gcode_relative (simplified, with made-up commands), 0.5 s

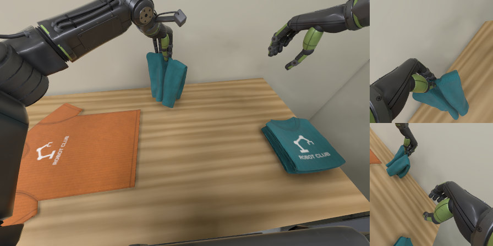R 470 -309 311, 19 7 -98, 89 41 21, 44, tips 15 17 125, 21 76 125, 4 77 126, -13 77 122, -27 79 109. L 656 9 240, 13 -4 -99, -93 35 -13, 0, tips 12 -39 125, 21 -53 126, 4 -53 127, -13 -47 122, -28 -49 109. Base. Head -5 50. Camera 99 -9 504, 64 -6 -77, -9 -100 0

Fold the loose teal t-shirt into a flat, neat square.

T2 G91 G1 X23.8 Y-8.9 Z-12.8 A-0.5 B-1.1 C15.5 S0.0
